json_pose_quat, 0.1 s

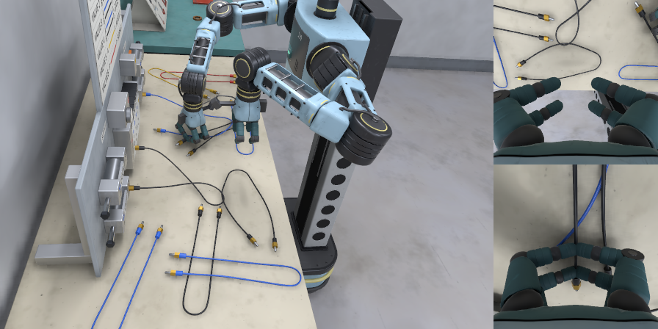R 440 69 2, 0 -1 -100, -59 81 -1, 0, tips 19 -5 107, 19 5 107, -19 5 107, -19 -5 107. L 314 306 191, 0 0 -100, 0 -100 0, 36, tips 19 26 111, 19 -26 110, -19 -26 110, -19 26 110. Base. Camera 483 1154 842, -17 -74 -65, -99 13 11
{"right": {"position": [0.440, 0.069, 0.002], "rotation": [0.000, -0.308, 0.951, -0.004], "gripper": 0.000, "thumb": [0.019, -0.005, 0.107], "index": [0.019, 0.005, 0.107], "middle": [-0.019, 0.005, 0.107], "ring": [-0.019, -0.005, 0.107]}, "left": {"position": [0.314, 0.306, 0.191], "rotation": [0.000, -1.000, -0.001, 0.000], "gripper": 0.036, "thumb": [0.019, 0.026, 0.111], "index": [0.019, -0.026, 0.110], "middle": [-0.019, -0.026, 0.110], "ring": [-0.019, 0.026, 0.110]}, "base": [0.000, 0.000, 0.000]}

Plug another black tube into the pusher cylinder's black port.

{"right": {"position": [0.441, 0.056, 0.051], "rotation": [0.003, -0.296, 0.955, -0.003], "thumb": [0.019, 0.008, 0.096], "index": [0.019, -0.014, 0.088], "middle": [-0.019, -0.014, 0.088], "ring": [-0.019, 0.014, 0.088]}, "left": {"rotation": [0.001, -1.000, 0.000, -0.001], "thumb": [0.019, 0.026, 0.110]}}
